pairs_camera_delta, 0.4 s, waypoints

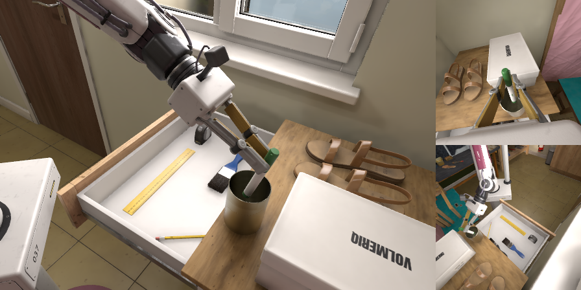R 75 23 456, 68 73 7, -50 53 -68, 19. Camera 626, 7 -76 -65

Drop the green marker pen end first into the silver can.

position x=-8 y=+30 z=+32 rotation rx=+0.1 ry=-0.1 rz=+0.1 grip=-18
